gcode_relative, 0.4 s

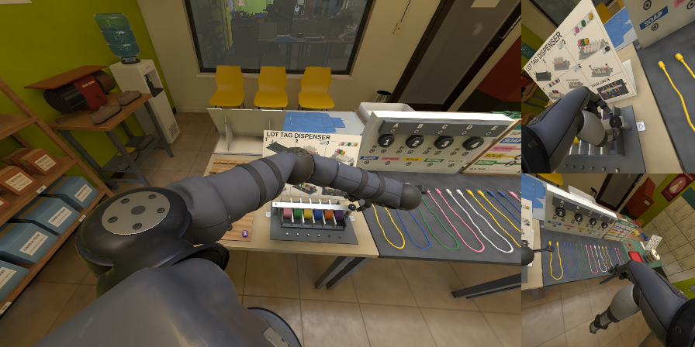R 533 -255 505, 0 0 -100, 100 0 0, 96, tips 15 -12 123, 21 106 124, 4 106 125, -13 107 122, -28 104 102. L 645 84 114, 1 3 -100, -49 -87 -3, 21, tips 16 -22 124, 15 -72 125, 6 -44 74, -10 -40 66, -21 -39 60. Base. Head 46 45. Camera 107 58 681, 49 50 -71, 72 -70 0

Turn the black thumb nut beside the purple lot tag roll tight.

T2 G91 G1 X0.2 Y-0.1 Z-4.2 A0.0 B0.0 C-0.5 S20.4
